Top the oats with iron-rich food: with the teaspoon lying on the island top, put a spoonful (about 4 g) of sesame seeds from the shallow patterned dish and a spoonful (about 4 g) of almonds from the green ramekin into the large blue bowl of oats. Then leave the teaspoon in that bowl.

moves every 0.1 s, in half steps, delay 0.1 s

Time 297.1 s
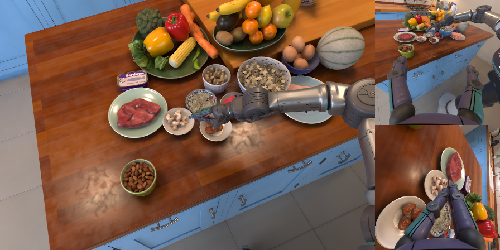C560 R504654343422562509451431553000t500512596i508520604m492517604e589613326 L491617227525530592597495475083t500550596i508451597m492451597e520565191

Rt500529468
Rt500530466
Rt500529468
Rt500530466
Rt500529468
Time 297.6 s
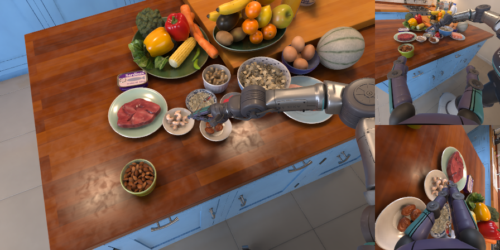C560 R504654343422562509451431553000t500512596i508519604m492516604e589613326 L491617227525530592597495475083t500550596i508451597m492451597e520565191

Rt500530466
Rt500529468
Rt500530466
Rt500529468
Rt500530466
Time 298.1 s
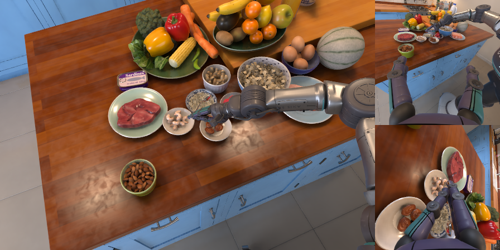C560 R504654343422562509452431553000t500512596i508519604m492516604e589613326 L491617227525530592597495475083t500550596i508451597m492451597e520565191

Rt500529468
Rt500530466
Rt500529468
Rt500530466
Rt500529468
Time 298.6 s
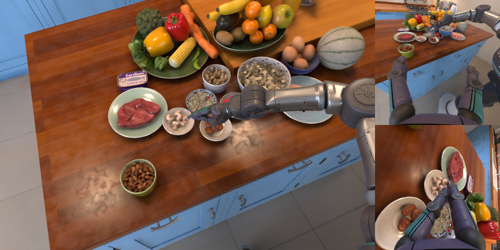C560 R504654343422562509452431553000t500512596i508519604m492516604e589613326 L491617227525530592597495475083t500550596i508451597m492451597e520565191

Rt500530466
Rt500529468
Rt500530466
Rt500529468
Rt500530466
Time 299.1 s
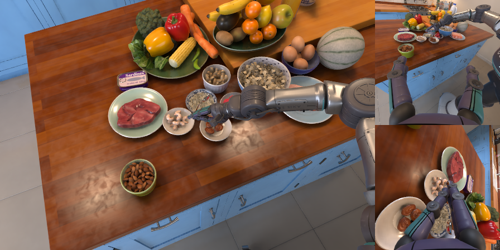C560 R504654343422562509452431553000t500512596i508519604m492516604e589613326 L491617227525530592597495475083t500550596i508451597m492451597e520565191

Rt500529468
Rt500530466
Rt500529468
Rt500530466
Rt500529468
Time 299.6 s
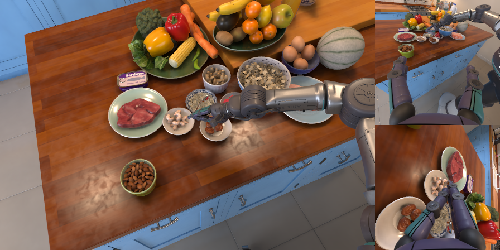C560 R504654343422562509452431553000t500512596i508519604m492516604e589613326 L491617227525530592597495475083t500550596i508451597m492451597e520565191

Rt500530466
Rt500529468
Rt500530466
Rt500529468
Rt500530466
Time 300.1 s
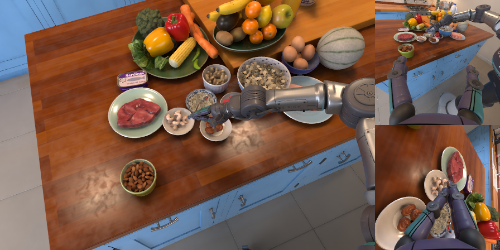C560 R504654343422562509452431553000t500512596i508519604m492516604e589613326 L491617227525530592597495475083t500550596i508451597m492451597e520565191

Rt500529468
Rt500530466
Rt500529468
Rt500530466
Rt500529468
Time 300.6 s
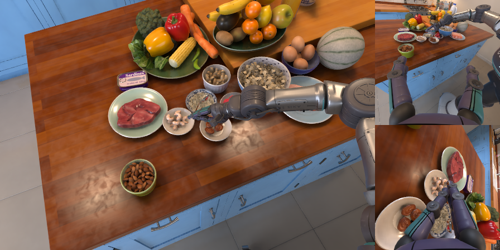C560 R504654343422562509452431553000t500512596i508519604m492516604e589613326 L491617227525530592597495475083t500550596i508451597m492451597e520565191

Rt500530466
Rt500529468
Rt500530466
Rt500529468
Rt500530466
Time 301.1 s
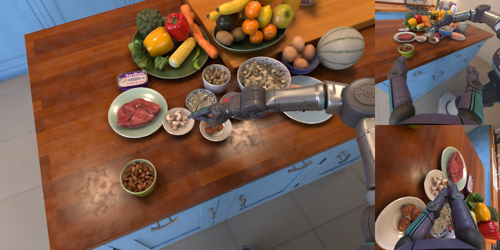C560 R504654343422562509452431553000t500512596i508519604m492516604e589613326 L491617227525530592597495475083t500550596i508451597m492451597e520565191

Rt500529468
Rt500530466
Rt500529468
Rt500530466
Rt500529468
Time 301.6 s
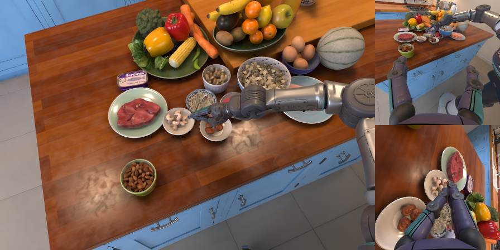C560 R504654343422562509452431553000t500512596i508519604m492516604e589613326 L491617227525530592597495475083t500550596i508451597m492451597e520565191

Rt500530466
Rt500529468
Rt500530466
Rt500529468
Rt500530466
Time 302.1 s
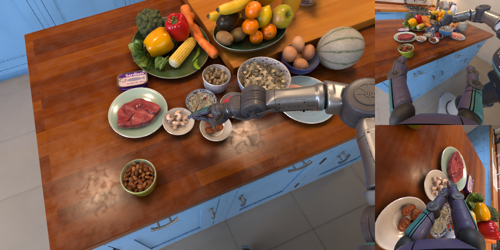C560 R504654343422562509452431554000t500512596i508519604m492516604e589613326 L491617227525530592597495475083t500550596i508451597m492451597e520565191

Rt500529468
Rt500530466
Rt500529468
Rt500530466
Rt500529468
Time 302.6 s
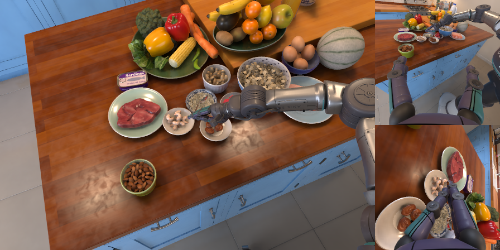C560 R504654343422562509452431553000t500512596i508519604m492516604e589613326 L491617227525530592597495475083t500550596i508451597m492451597e520565191

Rt500530466
Rt500529468
Rt500530466
Rt500529468
Rt500530466
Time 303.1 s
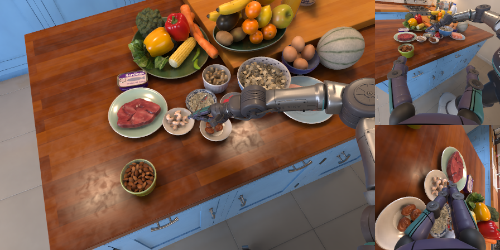C560 R504654343422562509452431553000t500512596i508519604m492516604e589613326 L491617227525530592597495475083t500550596i508451597m492451597e520565191

Rt500529468
Rt500530466
Rt500529468
Rt500530466
Rt500529468
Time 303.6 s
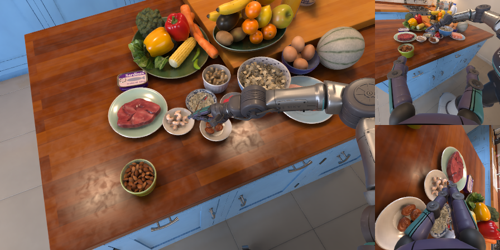C560 R504654343422562509452431553000t500512596i508518604m492516604e589613326 L491617227525530592597495475083t500550596i508451597m492451597e520565191

Rt500530466
Rt500529468
Rt500530466
Rt500529468
Rt500530466
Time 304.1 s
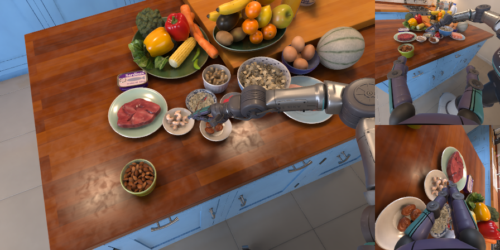C560 R504654343422562509452431553000t500512596i508519604m492516604e589613326 L491617227525530592597495475083t500550596i508451597m492451597e520565191

Rt500529468
Rt500530466
Rt500529468
Rt500530466
Rt500529468
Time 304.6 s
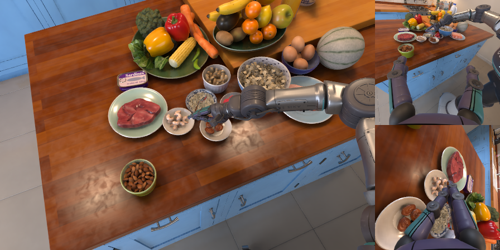C560 R504654343422562509452431553000t500512596i508518604m492516604e589613326 L491617227525530592597495475083t500550596i508451597m492451597e520565191

Rt500529466
Rt500529468
Rt500530466
Rt500529467
Rt500530466
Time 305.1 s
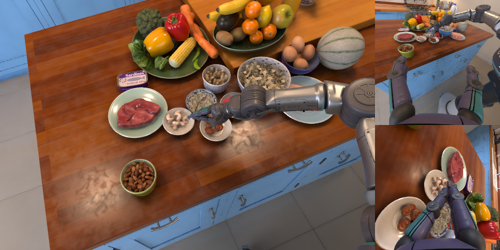C560 R504654343422562509452431553000t500512596i508518604m492516604e589613326 L491617227525530592597495475083t500550596i508451597m492451597e520565191

Rt500529467
Rt500530466
Rt500529467
Rt500530466
Rt500529467
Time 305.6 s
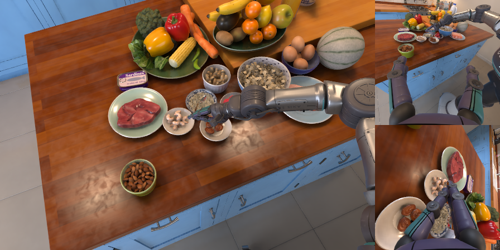C560 R504654343422562509452431553000t500512596i508518604m492516604e589613326 L491617227525530592597495475083t500550596i508451597m492451597e520565191

Rt500530466
Rt500529467
Rt500530466
Rt500529467
Rt500530466
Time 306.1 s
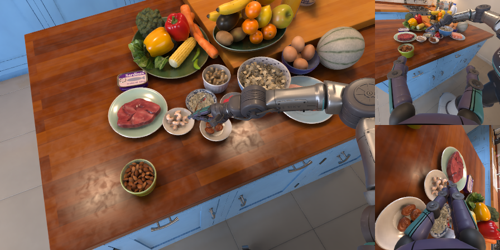C560 R504654343422562509452431554000t500512596i508518604m492516604e589613326 L491617227525530592597495475083t500550596i508451597m492451597e520565191

Rt500529467
Rt500530466
Rt500529467
Rt500530466
Rt500529467
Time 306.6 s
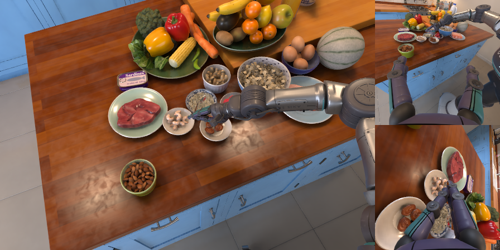C560 R504654343422562509452431553000t500512596i508518604m492516604e589613326 L491617227525530592597495475083t500550596i508451597m492451597e520565191

Rt500530466
Rt500529467
Rt500530466
Rt500529467
Rt500530466
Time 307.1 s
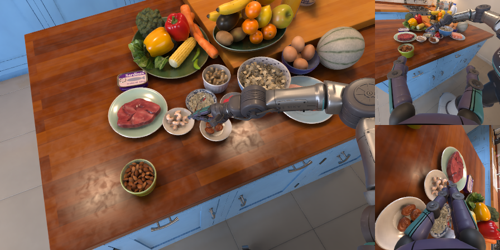C560 R504654343422562509452431553000t500512596i508518604m492516604e589613326 L491617227525530592597495475083t500550596i508451597m492451597e520565191

Rt500529467
Rt500530466
Rt500529467
Rt500530466
Rt500529467
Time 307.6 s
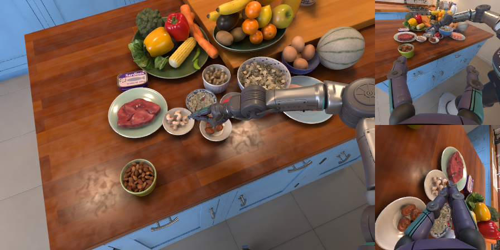C560 R504654343422562509452431553000t500512596i508518604m492516604e589613326 L491617227525530592597495475083t500550596i508451597m492451597e520565191

Rt500530466
Rt500529467
Rt500530466
Rt500529467
Rt500530466
Rt500529467
R500500500507504505500t500530466
R501500503516506511500t500529467
R500500500522506518500t500530466
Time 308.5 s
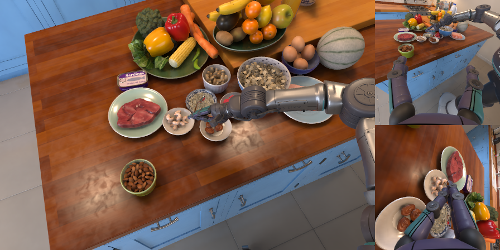C560 R504654343421559513454428552000t500512596i508518604m492516604e590613326 L491617227525530592597495475083t500550596i508451597m492451597e520565191

R499502497525508520500t500529467
R499500497526508518500t500530466
R500500500526508518500t500529467
R499502502527508521500t500530466
R499506502528508522500t500529467
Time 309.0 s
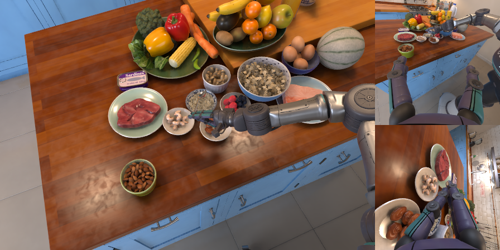C560 R503654343413540530471411535000t500512596i508518604m492516604e593619326 L491617227525530592597495475083t500550596i508451597m492451597e520565191

R499508502527508521500t500530466
R497510501527508521500t500529467
R499510502528508519500t500530466
R500512500528508519500t500529467
R498510499522506518500t500530466
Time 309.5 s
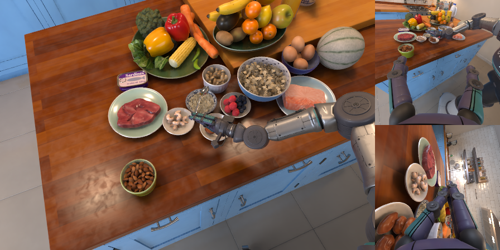C560 R503656344411513544492401513000t500512596i508518604m492516604e590625325 L491617227525530592597495475083t500550596i508451597m492451597e520565191

Rt500529467
R501500498503502502500t500530466
Rt500529467
Rt500530466
Rt500529467
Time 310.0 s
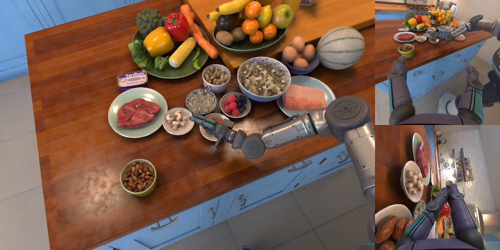C560 R503657344412504547498400506000t500512596i508518604m492516604e588627325 L491617227525530592597495475083t500550596i508451597m492451597e520565191

Rt500530466
Rt500529467
Rt500530466
Rt500529467
Rt500530466
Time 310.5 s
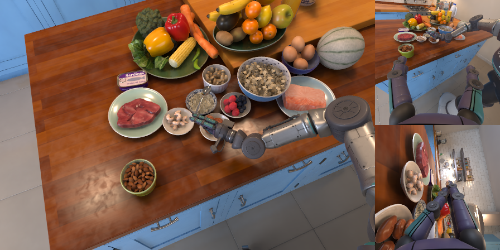C560 R503657344412504547498400506000t500512596i508518604m492516604e588627325 L491617227525530592597495475083t500550596i508451597m492451597e520565191

Rt500529467
Rt500530466
Rt500529467
Rt500530466
Rt500529467
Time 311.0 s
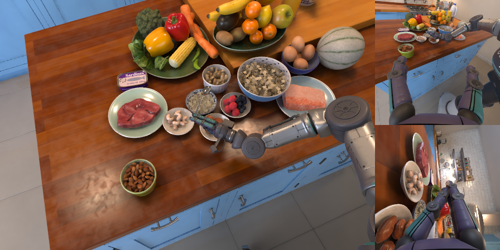C560 R503657344412504547498400506000t500512596i508518604m492515604e588627325 L491617227525530592597495475083t500550596i508451597m492451597e520565191

Rt500530466
Rt500529467
Rt500530466
Rt500529467
Rt500530466
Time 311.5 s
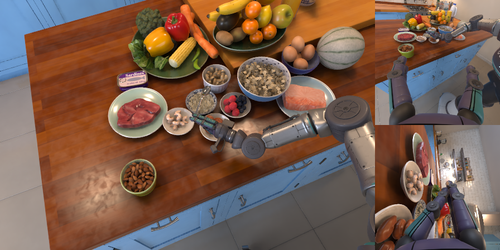C560 R503657344412504547498400506000t500512596i508518604m492515604e588627325 L491617227525530592597495475083t500550596i508451597m492451597e520565191

Rt500529467
Rt500530466
Rt500529467
Rt500530466
Rt500529467
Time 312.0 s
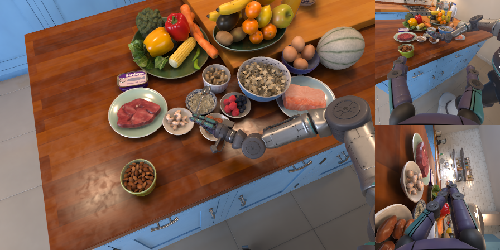C560 R503657344412504547498400506000t500512596i508518604m492515604e588627325 L491617227525530592597495475083t500550596i508451597m492451597e520565191

Rt500530466
Rt500529467
Rt500530466
Rt500529467
Rt500530466
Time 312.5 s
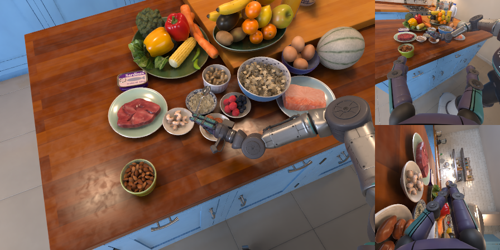C560 R503657344412504547498400506000t500512596i508518604m492515604e588627325 L491617227525530592597495475083t500550596i508451597m492451597e520565191

Rt500529467
Rt500530466
Rt500529467
Rt500530466
Rt500529467
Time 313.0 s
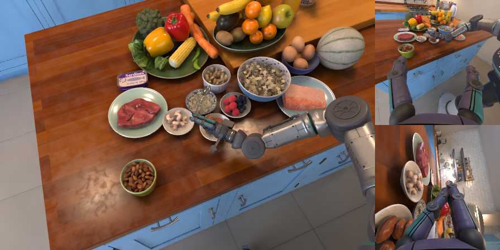C560 R503657344412504547498400506000t500512596i508518604m492515604e588627325 L491617227525530592597495475083t500550596i508451597m492451597e520565191

Rt500530466
Rt500529467
Rt500530466
Rt500529467
Rt500530466
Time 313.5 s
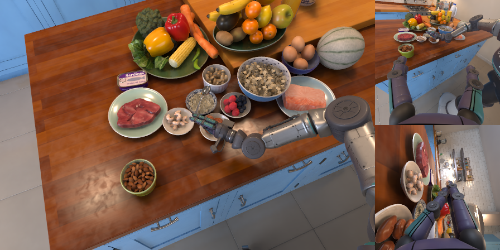C560 R503657344412504547498400506000t500512596i508518604m492515604e588627325 L491617227525530592597495475083t500550596i508451597m492451597e520565191

Rt500529467
Rt500530466
Rt500530467
Rt500530466
Rt500529467
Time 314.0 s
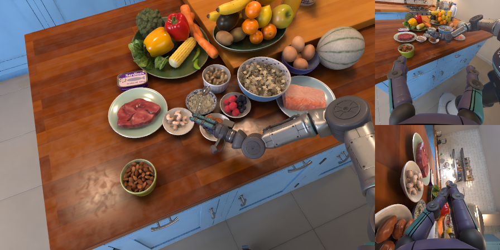C560 R503657344412504547498400506000t500512596i508518604m492515604e588627325 L491617227525530592597495475083t500550596i508451597m492451597e520565191

Rt500530466
Rt500529467
Rt500530466
Rt500529467
Rt500530466
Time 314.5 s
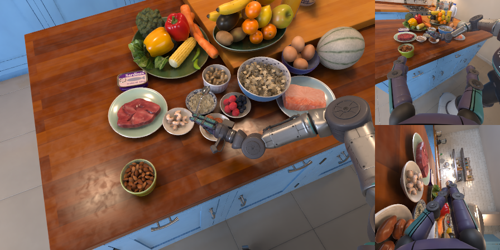C560 R503657344412504547498400506000t500512596i508518604m492515604e588627325 L491617227525530592597495475083t500550596i508451597m492451597e520565191

Rt500529467
Rt500530466
Rt500529467
Rt500530466
Rt500529467
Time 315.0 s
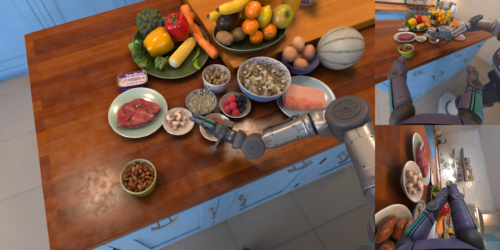C560 R503657344412504547498400506000t500512596i508518604m492515604e588627325 L491617227525530592597495475083t500550596i508451597m492451597e520565191

Rt500530466
Rt500530467
Rt500530466
Rt500530467
Rt500530466
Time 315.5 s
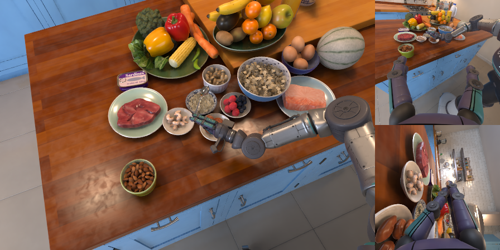C560 R503657344412504547498400506000t500512596i508518604m492516604e588627325 L491617227525530592597495475083t500550596i508451597m492451597e520565191

Rt500530467
Rt500530466
Rt500530467
R500498500495500497500t500530466
R498494499482502490500t500530467
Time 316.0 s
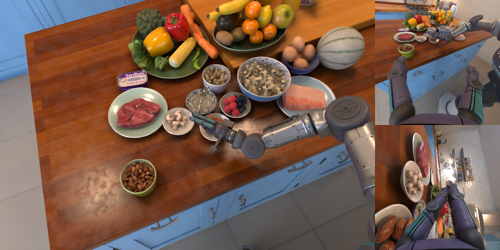C560 R503657344412505547498400506000t500512596i508518604m492517604e589626325 L491617227525530592597495475083t500550596i508451597m492451597e520565191

R497490498474504485500t500530466
R497490498471506485500t500530467
R497492498471506485500t500530466
R497492498470506484500t500530467
R498492499470506484500t500530466
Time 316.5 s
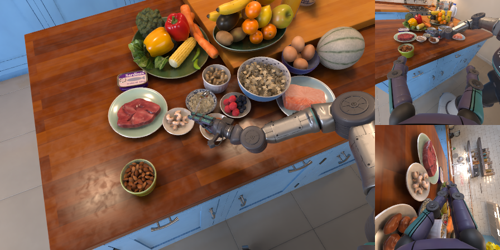C560 R502656344416528547485406530000t500511596i508518604m492517604e589622326 L491617227525530592597495475083t500550596i508451597m492451597e520565191

R498490496470504484500t500530467
R498496496471504482500t500530466
R498504499472502481500t500530467
R500516500475500480500t500530466
R503532499479494481500t500530467
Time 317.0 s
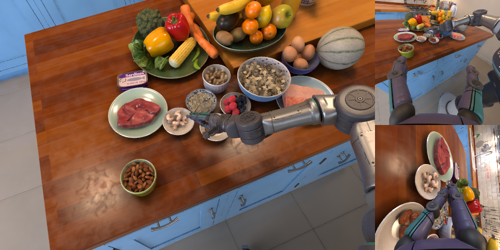C560 R502656343424553538472421555000t500511596i508518604m492517604e587617326 L491617227525530592597495475083t500550596i508451597m492451597e520565191

R503540499487492484500t500530466
R499536502t500530467
R494530505t500531466
R490520510501502503500t500530467
R488510514502502504500t500530466
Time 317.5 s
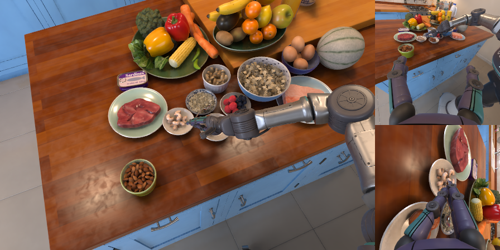C560 R501665344428562531463428559000t500511596i508518604m492517604e583619326 L491617227525530592597495475083t500550596i508451597m492451597e520565191

R485504514504502505500t500530467
R485502514504504505500t500530466
R487500515504504508500
R487500515505504511500
R487500515505506513500
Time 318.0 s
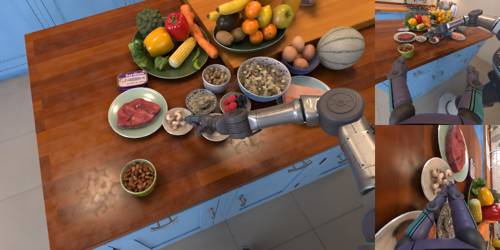C560 R497666348426557535469424558000t500511596i508518604m492517604e580621326 L491617227525530592597495475083t500550596i508451597m492451597e520565191

R486500512509508516500
R489500509511510520500
R493500507510512521500
R494500508510510521500e502538494
R493502507512510521500
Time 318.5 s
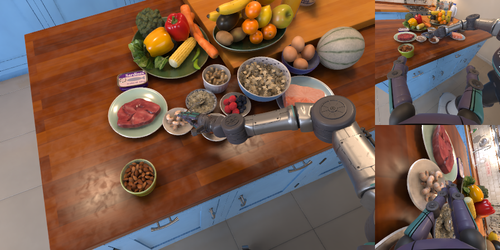C560 R494666351421541546488416553000t500511596i508518604m492517604e579629324 L491617227525530592597495475083t500550596i508451597m492451597e520565191

R494500505513510519500
R493498503516510516500
R494498501520510514500
R494496501522508510500
R494490501524506507500
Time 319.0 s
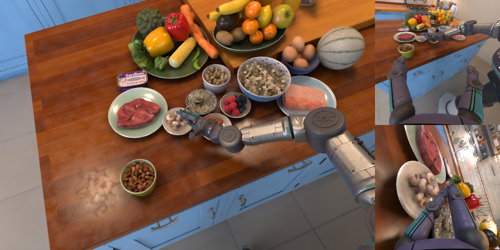C560 R492666352421520558506409540000t500511596i508518604m492516604e577636322 L491617227525530592597495475083t500550596i508451597m492451597e520565191

R497486501525506503500
R498484499525506503500
R498484499526504501500
R500484500526504501500
R502482501526504501500
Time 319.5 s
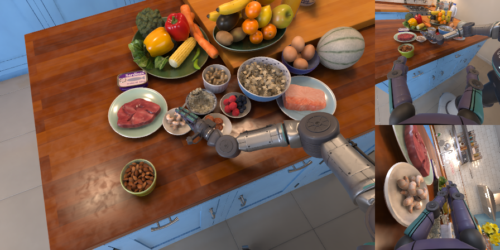C560 R492662353424503565510402517000t500511596i508518604m492516604e575637321 L491617227525530592597495475083t500550596i508451597m492451597e520565191

R502482501526502501500
R501482503525502503500
R502482504525502503500
R502486501520502502500
R502492501512500501500
